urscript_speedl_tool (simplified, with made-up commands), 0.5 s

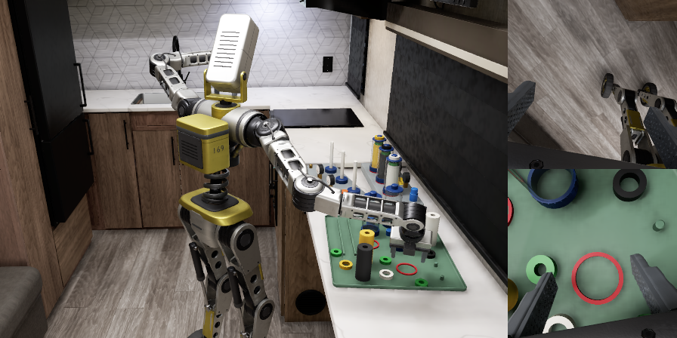R 451 808 1268, 15 87 46, 95 0 -33, 74. L -136 566 2191, 0 100 0, 68 0 -74, 110. Base. Camera 862, -1 38 93, 100 1 0

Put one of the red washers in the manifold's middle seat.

right: speedl(in_tool([-0.008, 0.001, 0.014, 0.00, 0.00, 0.00]), a=5)
right: rq_move(82)
left: speedl(in_tool([0.000, 0.000, 0.000, 0.00, 0.00, 0.00]), a=5)
left: rq_move(0)
set_base([0.000, 0.000, 0.000])
